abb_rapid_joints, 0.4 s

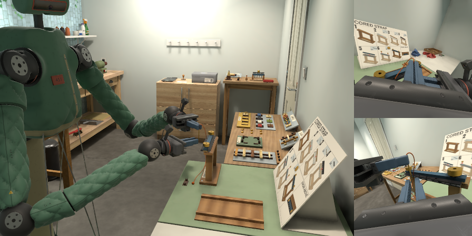R joints 18 29 -36 117 -147 21 3, 750 -8 150, 71 71 0, 71 -71 0, 12. L joints 22 29 -34 119 -145 27 5, 761 18 205, 71 -70 -1, -70 -71 0, 2. Torso joints 761. Base. Camera 961 -1216 597, -22 94 -27, 97 23 1
T_ROB_R: MoveAbsJ [18.3,28.6,-35.6,116.7,-146.9,21.2,2.7], vmax, fine, tool0;
T_ROB_R: g_MoveTo 11.9;
T_ROB_L: MoveAbsJ [21.8,28.8,-33.5,119.0,-145.4,27.0,4.8], vmax, fine, tool0;
T_ROB_L: g_MoveTo 1.9;
Set_torso [760.7];
Set_base [0.0,0.0,0.0];

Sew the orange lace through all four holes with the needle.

T_ROB_R: MoveAbsJ [20.6,28.7,-38.3,111.0,-144.2,16.7,0.5], vmax, fine, tool0;
T_ROB_L: MoveAbsJ [24.8,28.6,-34.5,115.5,-142.9,25.9,3.6], vmax, fine, tool0;
T_ROB_L: g_MoveTo 0.0;
